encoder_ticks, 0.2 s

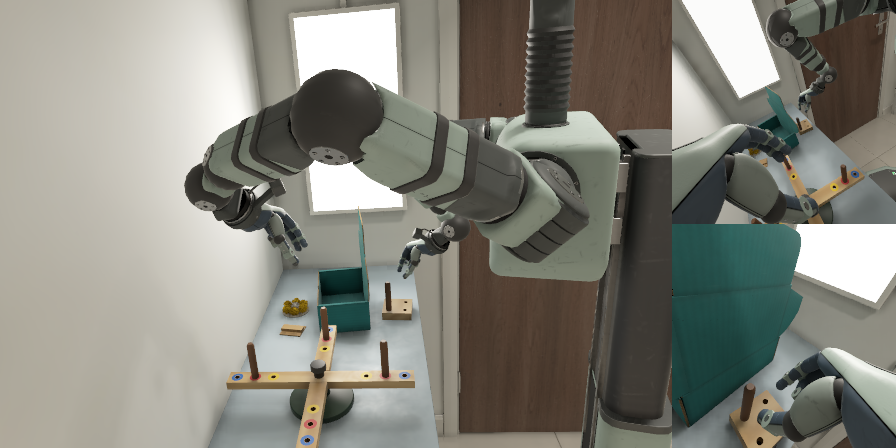R joints 95 -4 -33 133 -40 78 47, 365 -326 140, 45 29 -84, 53 -85 0, 16, tips 12 19 104, 13 60 106, 6 36 62, -9 34 55. L joints 134 38 35 95 12 -63 -67, 443 144 398, -47 -12 -88, -25 97 0, 53, tips 12 -7 105, 20 -72 106, 6 -72 105, -9 -34 55. Torso joints 812. Base. Camera 102 844 720, 33 -88 -34, -94 -32 -8
3127,2000,1668,3566,1590,2939,2581,16,12,19,104,13,60,106,6,36,62,-9,34,55,3573,2480,2451,3124,2183,1329,1281,53,12,-7,105,20,-72,106,6,-72,105,-9,-34,55,812,0,0,2048

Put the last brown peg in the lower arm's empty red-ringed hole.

3169,2131,1757,3522,1667,2902,2504,16,12,19,104,12,59,106,5,36,62,-9,34,54,3575,2481,2452,3126,2184,1329,1282,53,13,-6,105,19,-71,106,6,-72,105,-9,-34,55,811,0,0,2048
